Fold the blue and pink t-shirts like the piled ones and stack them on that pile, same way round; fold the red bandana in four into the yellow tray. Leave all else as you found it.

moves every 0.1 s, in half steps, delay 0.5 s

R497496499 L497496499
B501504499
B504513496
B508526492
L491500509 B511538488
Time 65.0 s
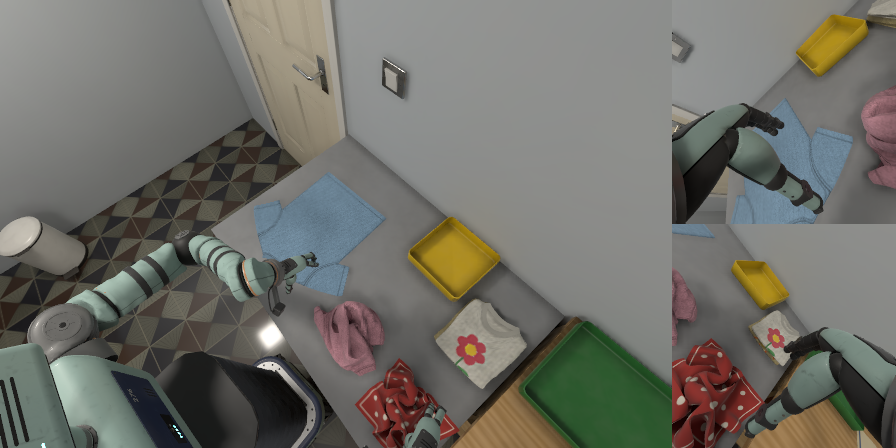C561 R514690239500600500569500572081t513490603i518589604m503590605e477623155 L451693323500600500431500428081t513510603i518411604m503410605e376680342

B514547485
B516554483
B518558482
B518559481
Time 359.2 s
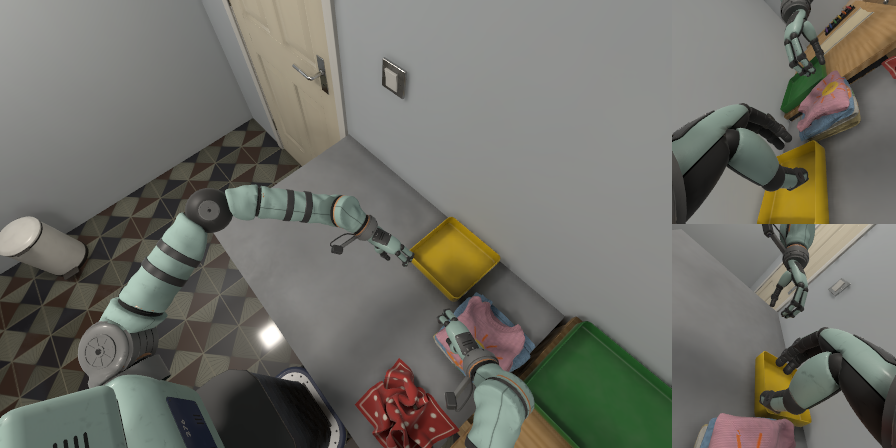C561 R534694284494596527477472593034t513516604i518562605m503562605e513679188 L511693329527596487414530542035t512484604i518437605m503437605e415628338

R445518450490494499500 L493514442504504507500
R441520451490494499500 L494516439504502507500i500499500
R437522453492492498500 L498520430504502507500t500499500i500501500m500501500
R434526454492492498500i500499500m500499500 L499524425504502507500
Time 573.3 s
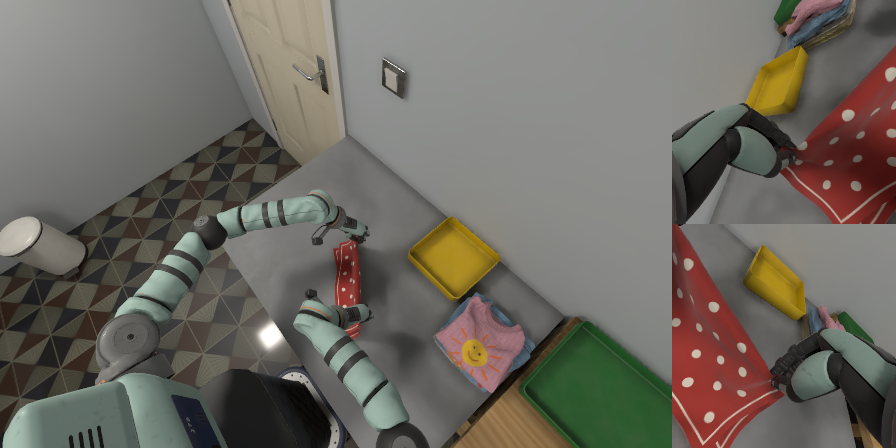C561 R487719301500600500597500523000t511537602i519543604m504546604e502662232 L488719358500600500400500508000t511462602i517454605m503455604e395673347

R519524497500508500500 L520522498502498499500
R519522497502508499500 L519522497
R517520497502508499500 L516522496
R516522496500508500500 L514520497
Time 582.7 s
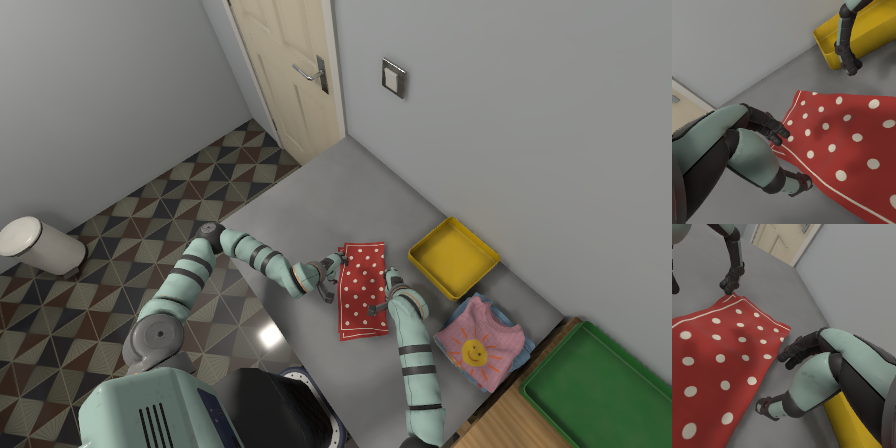C561 R506728325483598504506497600050t513508604i518571606m503570605e510683227 L473728337519598499454507411050t512492605i518430605m503429606e388689351

R488510507502490499500 L510510485501488497500
R490508506502490499500 L508510486499488498500
R491508505500490500500 L508508489500490500500
L505502493
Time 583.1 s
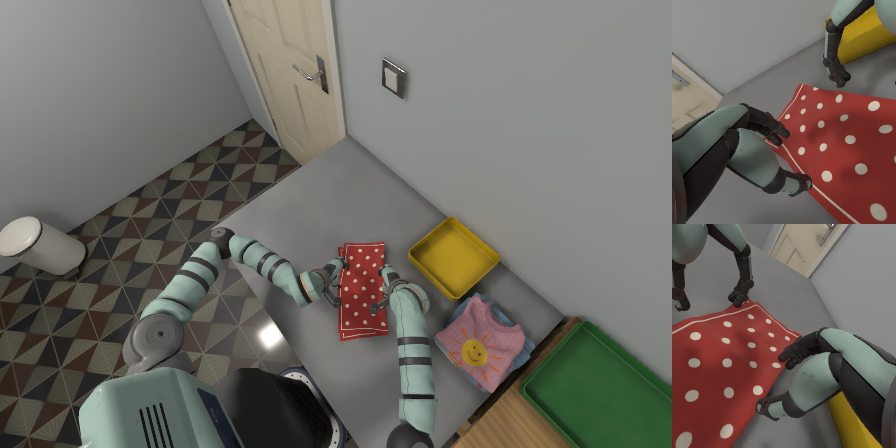C561 R504730328481598502495497600050t513508604i518571606m503570605e507685231 L474730334519598500464507407050t512492605i518430605m503429606e392692349

L502498495
R498496497
hold
hold
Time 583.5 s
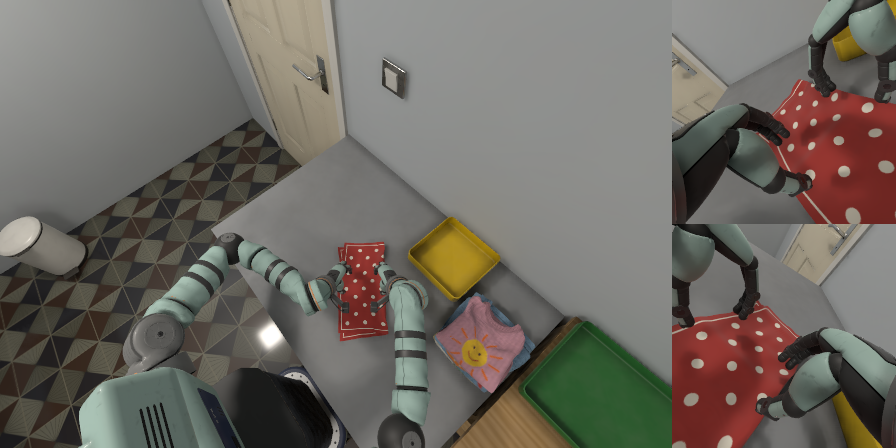C561 R502734330480598501485496599050t513508604i518571606m503570605e502687236 L477734331521598502474507404050t512492605i518430605m503429606e398696346

R498500497 L499500498
R498504497 L499504498
R498506497 L499506498
R498508497 L499508498499500498500
R498510497 L498510497
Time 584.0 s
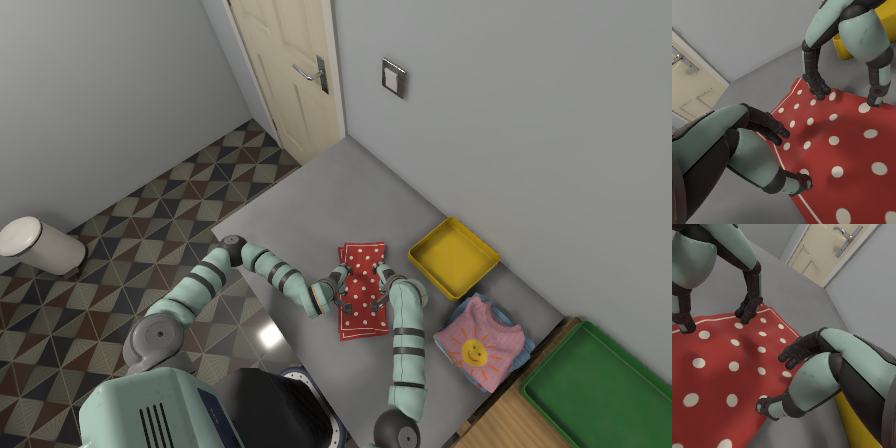C561 R501734330480598500484496599050t513508604i518571606m503570605e501687236 L477734331520598502475507403050t512492605i518430605m503429606e399697346

R498512497 L498512497498500501500
R497510495 L501512497
R497508495 L501510497
R498506497 L498506497
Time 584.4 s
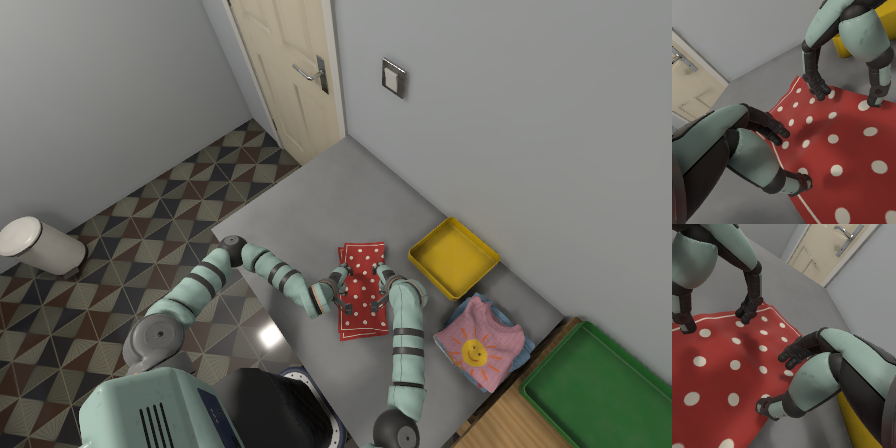C561 R501736330481598501484496599050t513508604i518571606m503570605e501688236 L477736331520598502475507403050t512492605i518430605m503429606e398698346

R498504497 L498504497
R498504497
hold
L502504499500500500500
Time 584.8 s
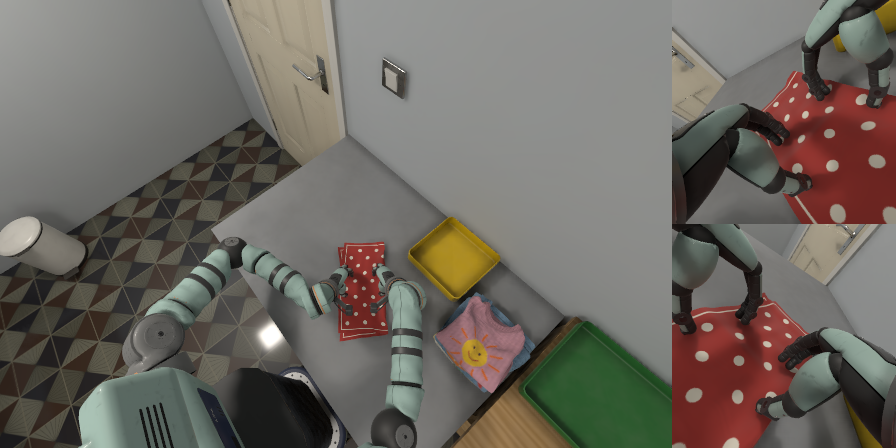C561 R501739330480598501484496599050t513508604i518571606m503570605e500689236 L477739331520598501475506403050t512492605i518430605m503429606e398699345

hold
Lt500502500
Rt500501500i500498500m500498500 L499504498t500500501
Rt500505500 Lt500495500i500503500m500502500
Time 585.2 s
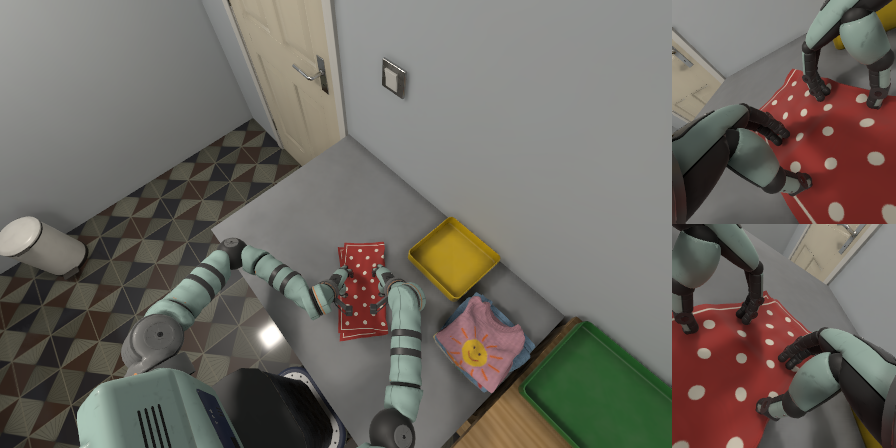C561 R501740330481598501484496599050t512508604i518571606m503571605e500690237 L477739331520598501475506403049t513491604i518430605m503429606e398699345

R499502498501500502500t501509500i500495500m500497500 Lt500491499i500506499m500503499
Rt501512499i500494499m500496499 Lt500490499
Rt500509500m500497500 Li500504500m500503500
Rm500497500 Lt499496500m500503500
Rt499501500i500499500
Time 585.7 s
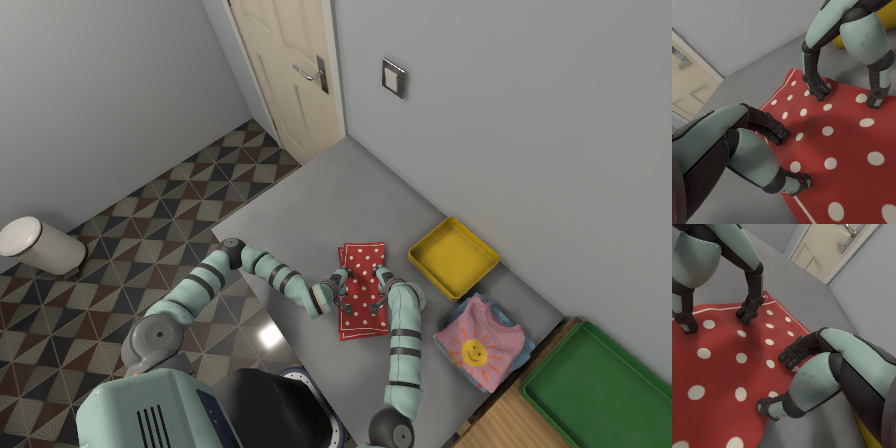C561 R501740330481598500484496599049t512508604i518570606m504570605e499690237 L477739331520598500475505403049t513491605i518430605m503429606e398699345

Rt499498500i500501500m500499500 Lt499502500i500499500m500501500
Rt499495500i500503500 Lt499505500i500498500
Rt499494500m500501500 Lt499506501i500497500
R498502497t499493501i500502501 Lt499506501m500499500
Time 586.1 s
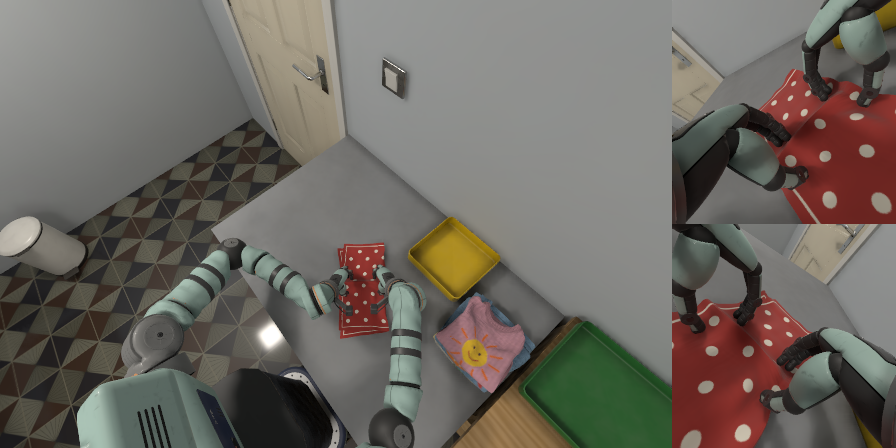C561 R501740330480598501484496599035t514518604i518564605m504567605e499690237 L477740331520598500475505403036t514483604i518436605m503433605e398699345

Rt499493501m500501501 Lt498507501m500499501
Rt499496501i500499501m500499501 Lt498505501i500501500m500501501
Ri500498500 Lt498505501
Rt499500500i500499500m499500500 Lt499501500m500501500
Rt500508499i500495499m500498499 Lt499494499i500504500m500503499
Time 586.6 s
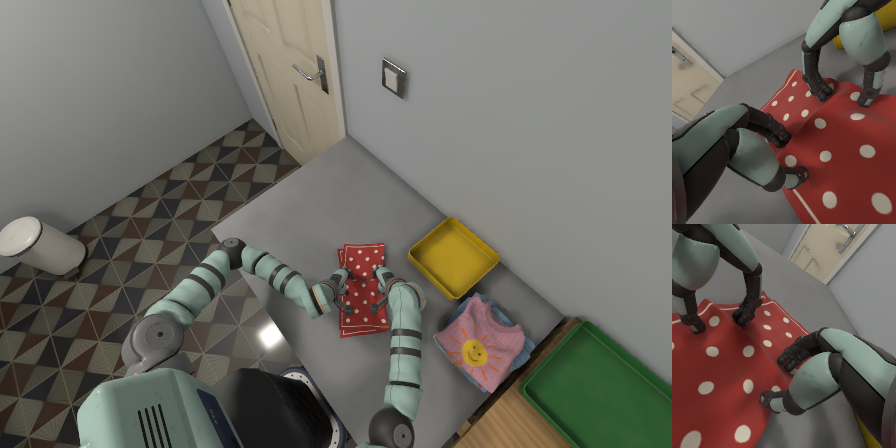C561 R501740330480598501484496599040t513514604i518567605m504567605e499690237 L477740331521598500475506403039t514485604i518433605m503433605e397699345

Rt500514498i500492499m500495499 Lt500487498i500508499m500505499
Rt501516497i500491498 Lt500485498i499509499m500505499
Rt501516496i499490498m500493499 Lt500484496i499510498m500506499
Rt500509498i499494499 L499500498t500491498m500506499
Rt499501500i500498500m500496500 Lt500498500i500503500m500504500
Rt499496502i500501501 Lt499504502i500500501
Rt499494502i500502501m500498501 Lt499505502i501498501m500501501
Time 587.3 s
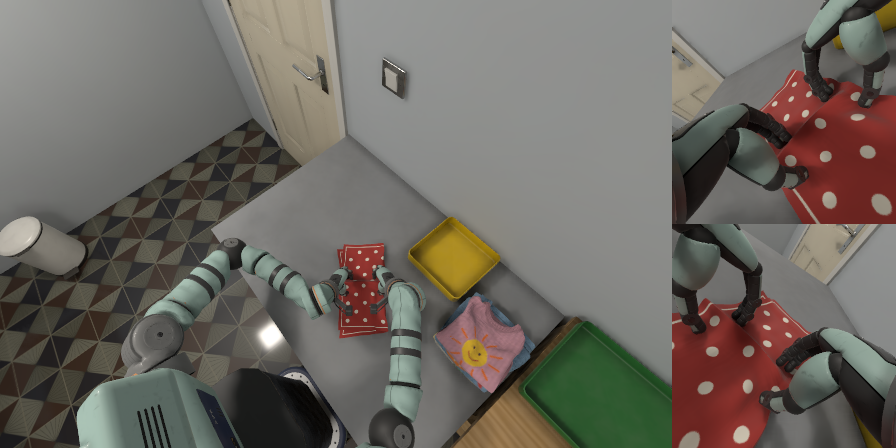C561 R501740330480598501484496599028t514521604i518560605m504564605e499690237 L477740331520598500475506403028t514478603i518439605m503436605e398699345

Ri500502501 Lt499505502
Rt500494501i500503501m499500501 Lt499506502i500497501m500500501
R500500496t500492501i500504501m499501501 Lt500508502i500496501m500499501
Rt500492501i500504500 Lt500509501i500496501
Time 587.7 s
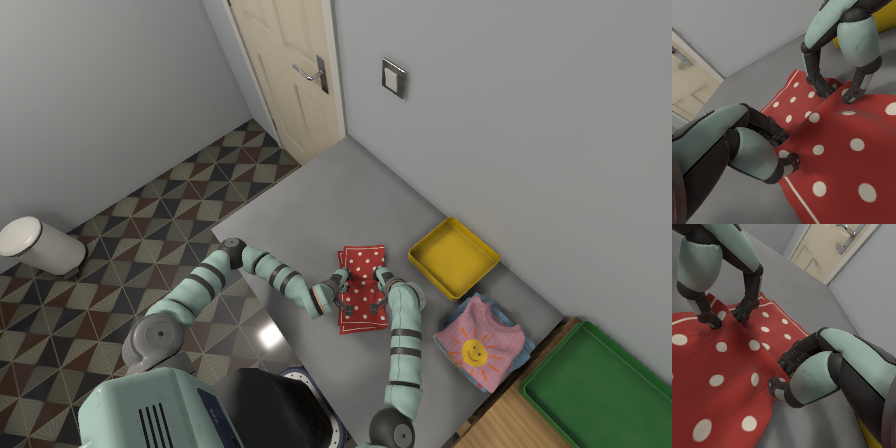C561 R501740331480598501484496599012t514531602i517553604m504559604e499690237 L477740331521598501475506403012t514468602i517446604m504442604e398699345

Rt499493501m500502501 Lt499509501m499498501
Rt499494501 Lt499509501
Lt499508500
Lt499507500
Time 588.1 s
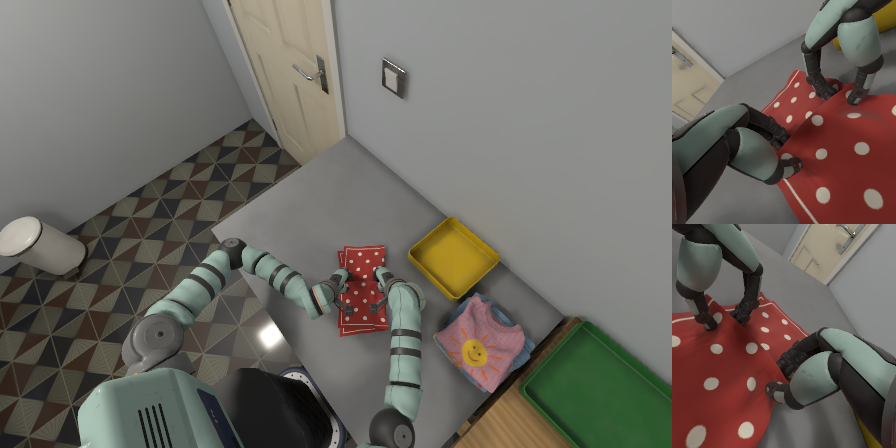C561 R501740330480598501484495599019t513526603i517556605m504558604e500690236 L477740331521598501475506403018t513473604i518443605m504442605e398699345

Rt500501500 Lt499504500i500502499m500501500
Rt500507499i500497500m500498500
Rt500512497i500494499m500497499 Lt500495499i500505499m500502499
Rt500513497i500493499m500496499 Lt500489498i500507499m500503499
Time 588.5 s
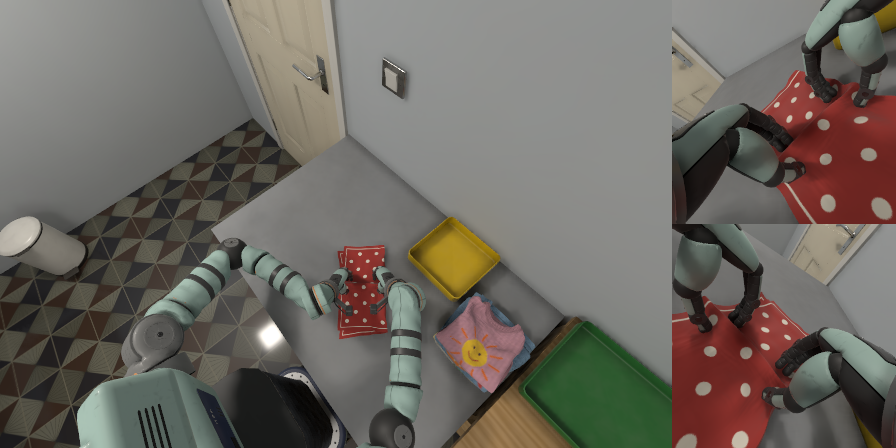C561 R501740330480598501484496599027t513520604i517559605m504559605e500690236 L477740331521598501475506403026t513479604i518440606m503441605e398699345

Rm499496499 Lt501484497i500509498m500505499
Rt500502500i500498500m499497500 Lm500504499
Rt500501500i500498500 Lt501489497i499507498m500505499
Rt500500501i500499500m500498501 Lt500496499i500504499
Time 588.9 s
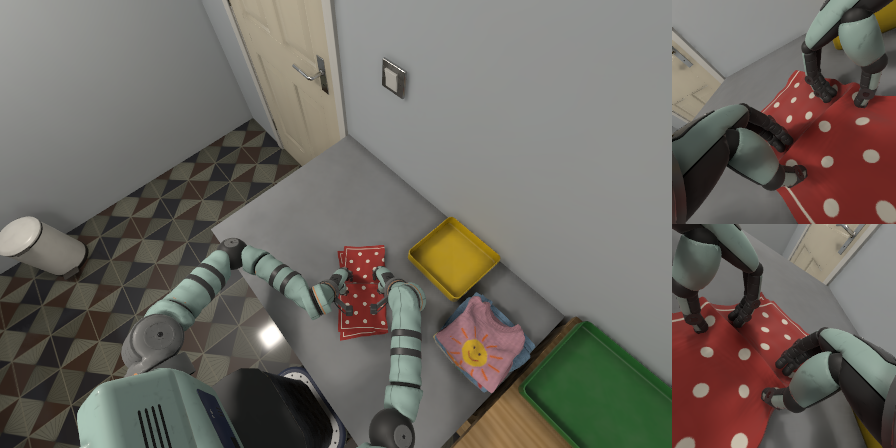C561 R501740330480598501484496599024t513522604i517558605m504559605e499690237 L477740331521598501475506403028t513482604i518442605m503441605e398699345

Rt500504499i500497499m500497500 Lt500497500m500504500
Ri500497499m500496500 Lt500499500i500502500
Rt501508497i500494498m500495499 Lt500495499i500505499m500504500
Lt500496499
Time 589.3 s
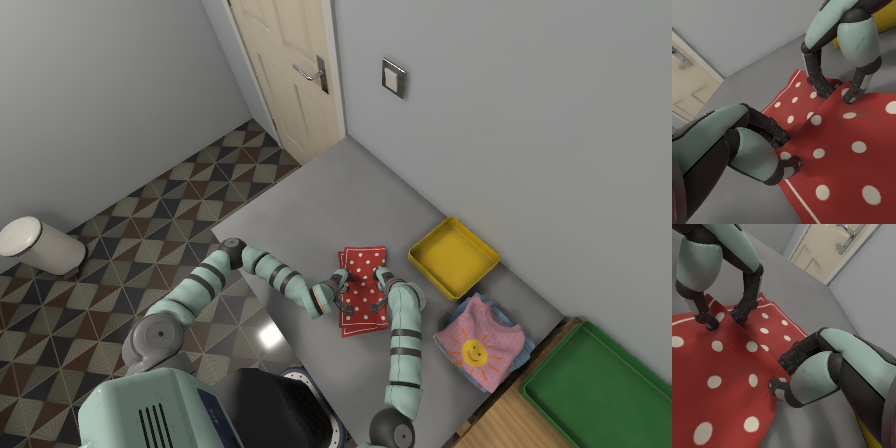C561 R501740330480598501484496599010t513532602i517553604m504556604e500690236 L477740331521598501475506403009t514469602i518450603m504445604e398699345

Rt501512495i500492497m500494498 Lt500492497i499507498m500504499
Ri500492497 Li499507498m500504499
Rt501515493i499489496m500494498 Lt501488495i499510497m500505499
Rt501516493i499488496m500494498 Lt501487495i500510496
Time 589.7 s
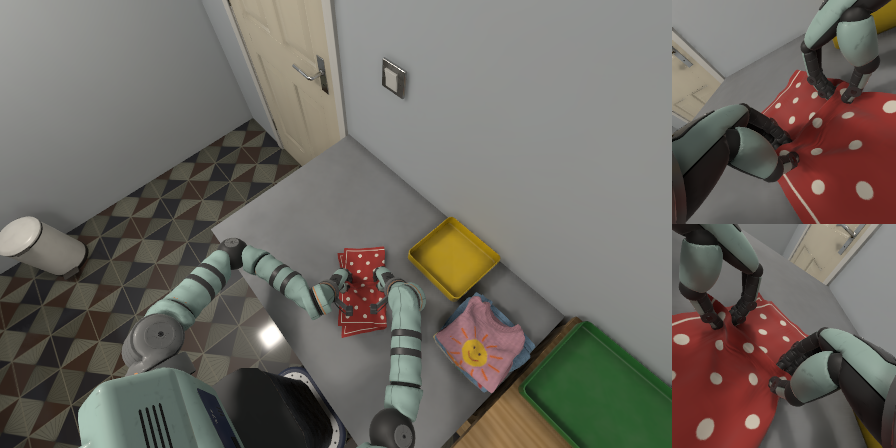C561 R501740330480598501484496599004t514535601i517549603m504553604e500690236 L477740331521598501475506403003t514466601i518452603m504449604e398699345

Rm500494498 Lt502482492i499514494m500506498
Rt502517492i500487495m500493498 Li499514494m500506498
R501500497t502518491i500486494 Lt502481491i500515494m500507498
Rm501492497 Lt503480490i501516493
Ri498485494 Lm500507497
L499500498t501479490i494514494
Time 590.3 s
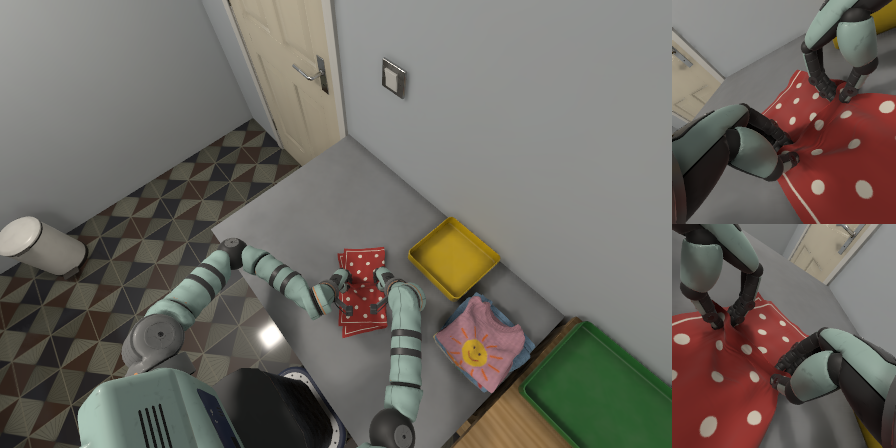C561 R500740330480598501484496599000t514537601i517549604m503550603e500690236 L477740331521598501475506403000t514466602i518453604m504452604e398699345

Li493511495m500507497
Rt502519491 Li493512495
Li493513494m501508497
Lt502479490i494515493
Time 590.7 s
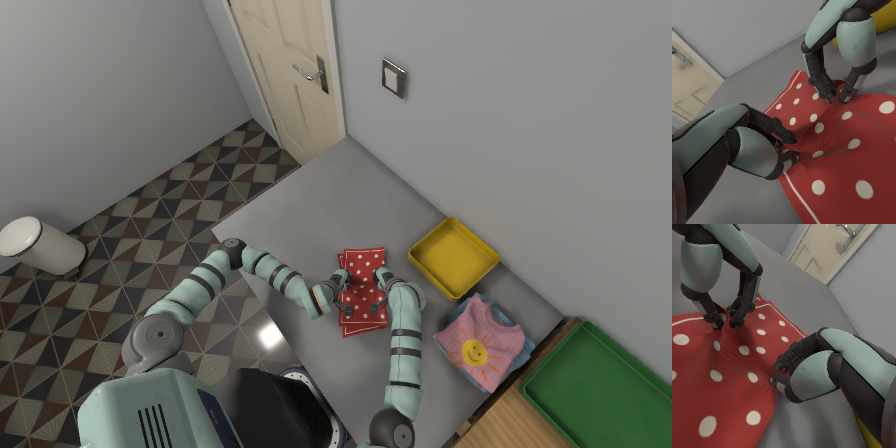C561 R501740330480598501484496599000t515537602i519549604m504548604e499690237 L477740331521598501475506403000t515465602i523456604m504453604e398699345

R501500497i502484493m500493497 Lt502478489
R501496497 L497496499i495516492m500508496
R503490496t502519490i500483493 L497490499i496517492e505490504
R501484497m500493497 L499484498
R500478496t500520490 L498478497
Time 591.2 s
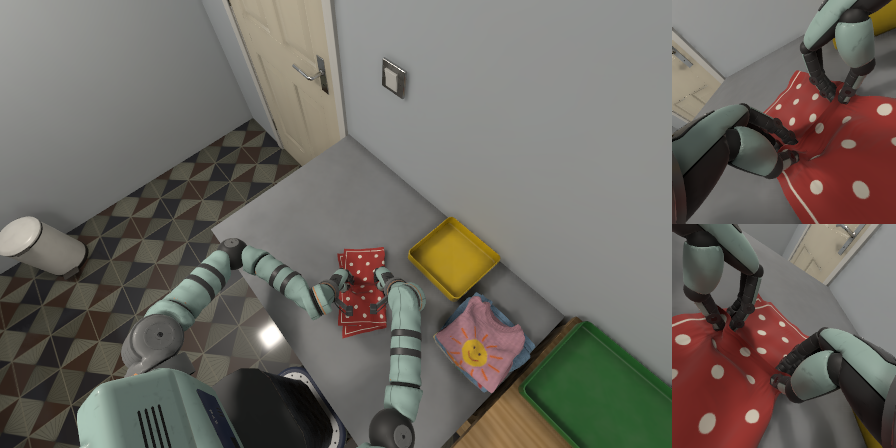C561 R500739330480598501484496599000t514537602i515549604m504548604e499690237 L477740331521598501475506403000t514464602i522456605m504454604e398699345

R502474495 L495474496i498518491m500508496
R502472495 L496472497
R503472496 L497472499
R504472495i503482492m500493497 L496472497
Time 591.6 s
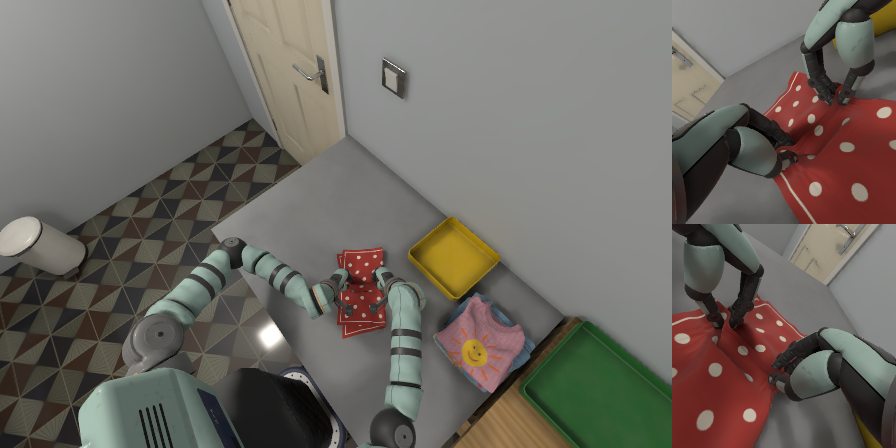C561 R500739331480598501484496599000t515538602i517549605m504546603e500690236 L478739331520598501475506403000t512464602i518454605m504454604e398698346

R504470495 L496472497
R503470496t502520489e504478503 L496472497
R503472496e505480504 L496472497
R503472496 L496472497
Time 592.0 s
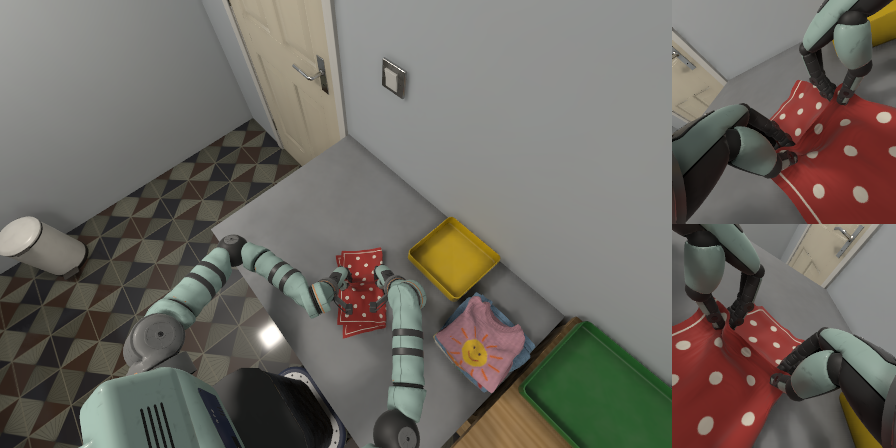C561 R500734330480598501484496599000t514538602i514549605m504546604e502687236 L478734331521598501475506403000t512464603i518454605m502455604e399696346

R503474496 L496476497
R504476495 L497476499
R504480495 L497478499
R503482496 L496482497
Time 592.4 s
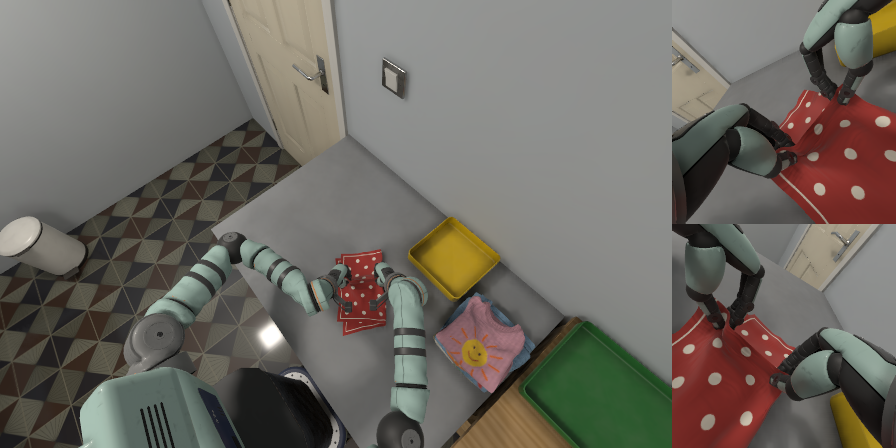C561 R500729330480598501484496599000t514537602i513549605m504546604e503685235 L478729331521598500475506403000t511464603i518454605m502455604e399694347

hold
L496494497
hold
hold
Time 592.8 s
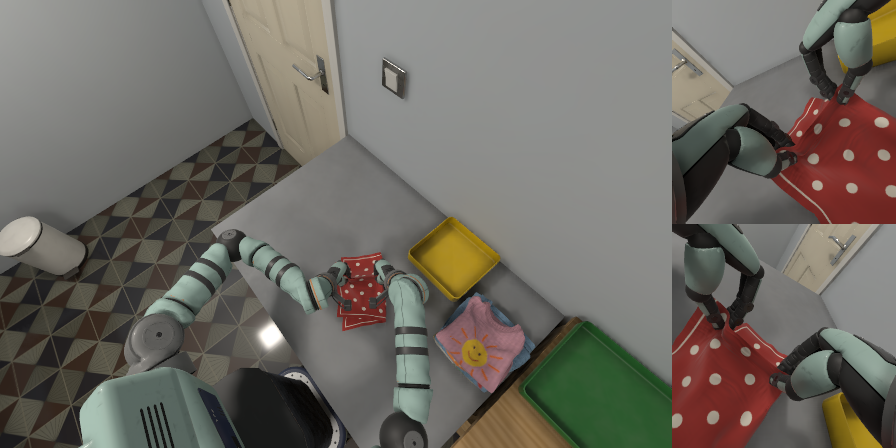C561 R500724330480598501484496599000t514537602i514549605m504545604e505682235 L478724331521598501475506403000t511464603i518454605m502455604e400691348

R503488496 L498488497
R503478496 L498480497
R504474495500502500500 L497474499
R504472495 L497472499500502500500
R507468496499502498500 L499468498
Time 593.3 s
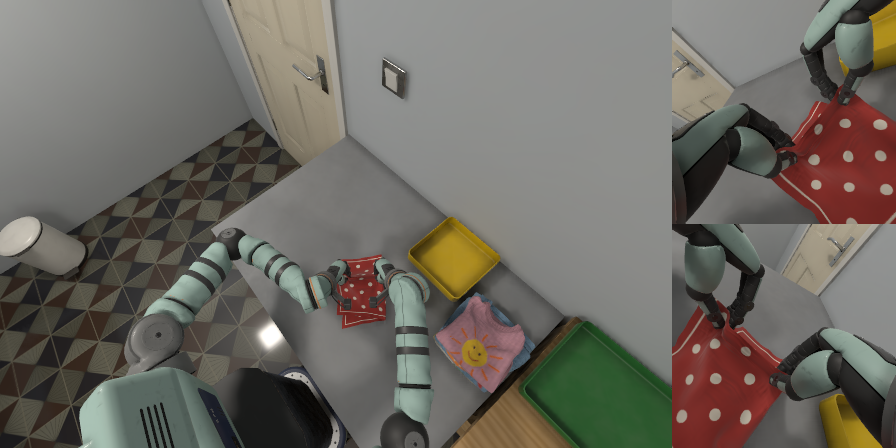C561 R500723330480598501484496599000t514537602i514549605m504545604e505681235 L478723331521598501475506403000t511464603i518454605m502455604e400690348

R507466496499504498500 L501466497501502502500
R506462494 L501464497
R508462493502502499500 L501462497502504499500
R508460493502504499500 L501460497
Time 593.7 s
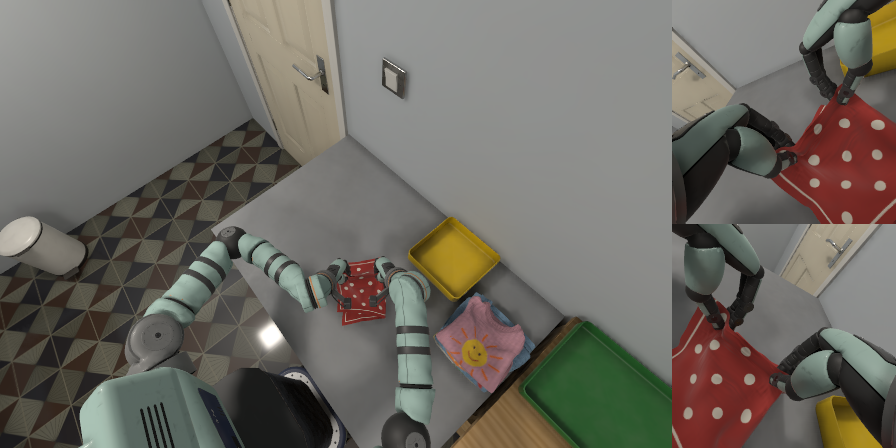C561 R500720330479598501484496599000t514537602i514549605m504545604e505680235 L478720331520598500475506403000t511464603i518454605m502455604e401688348

R507458492502506499500 L501458497500504500500
R507458492502508499500 L501458497502508499500
R509460491503510496500 L503460498503510498500
R510460490503512496500 L503460498503510496500
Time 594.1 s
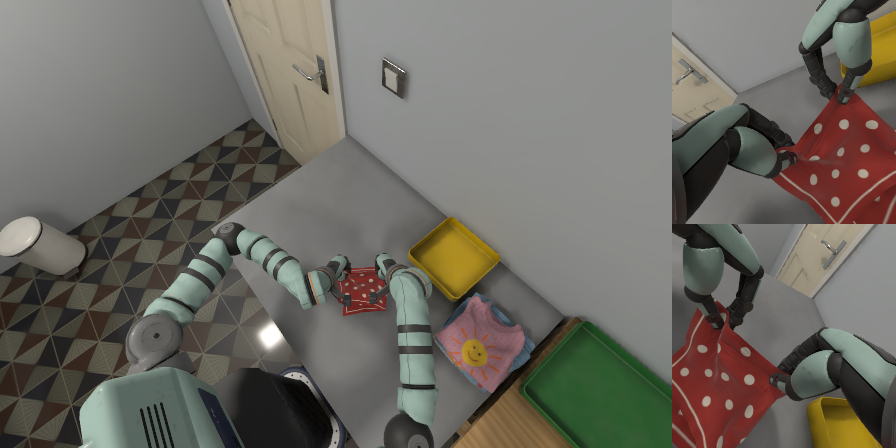C561 R501712330480598501486496599000t514537602i514549605m504545604e507675234 L478713331520598501473506404000t511464603i518454605m502455604e402683350

R510460490503512496500 L504460500503510496500
R509464488503510496500 L504462500503510498500
R510466490503510496500 L504464500503510498500
R510468490503510496500 L504468500503510496500
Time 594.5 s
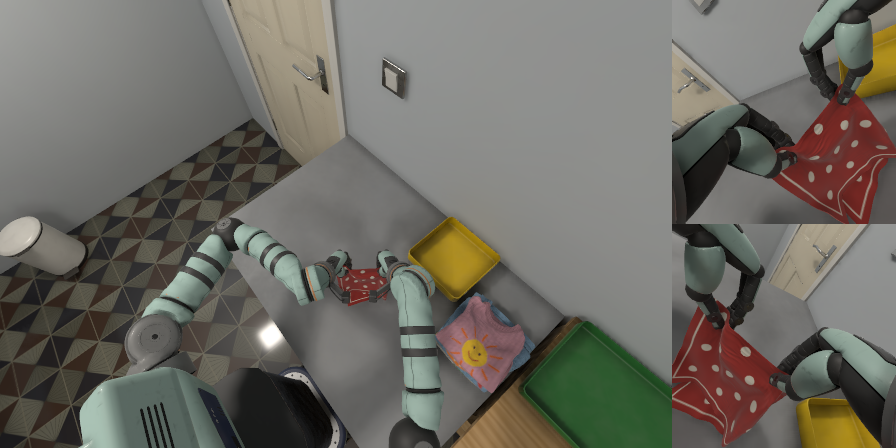C561 R502706329480598503489495599000t514537602i514549605m504545604e508672233 L479706331521598500470507405000t511464603i518454605m502455604e403679350

R510472490503508496500 L504472500503508496500e502506499
R509476491502506499500 L502476499503506498500e503506498
R509480491502506499500 L502478499502506499500
R507486492 L501484497502504499500
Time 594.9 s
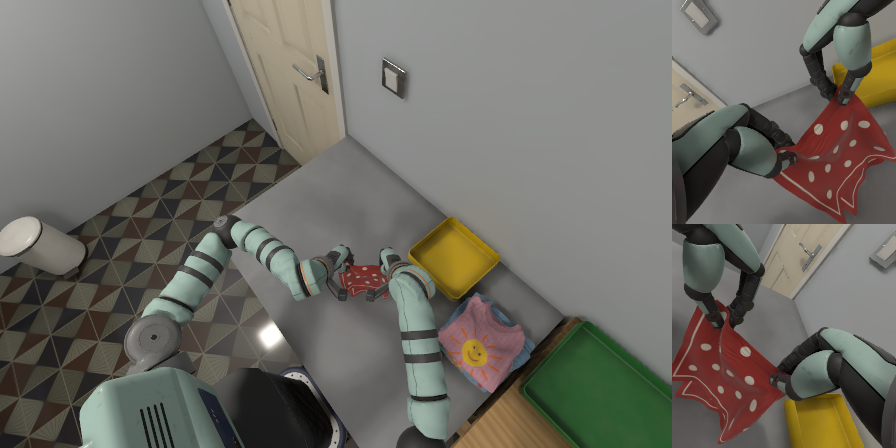C561 R504697328484598506498493600000t514537602i514549605m504545604e511667229 L481697331523597501462510408000t511464603i518454605m502455604e403676351

hold
hold
hold
hold
